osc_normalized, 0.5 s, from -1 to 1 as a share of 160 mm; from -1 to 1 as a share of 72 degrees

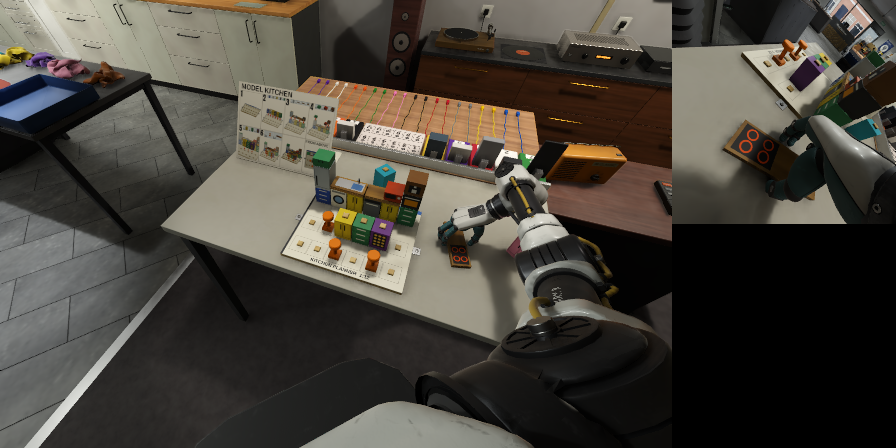R 360 -568 18, 0 0 -100, 50 86 0, 63, tips 15 8 125, 24 85 126, 6 86 125, -10 41 67, -22 39 60. Base. Head -24 50. Camera 60 -37 695, 58 -26 -77, -41 -91 0

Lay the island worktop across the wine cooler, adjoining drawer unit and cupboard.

[-0.002, 0.005, -0.016, -0.002, 0.002, 0.007, -0.19, 0.001, 0.011, 0.000, 0.000, -0.015, 0.000, 0.003, -0.021, 0.000, 0.000, -0.001, -0.007, 0.000, 0.000, 0.000, 0.000, 0.000, 0.000, 0.000, 0.000]
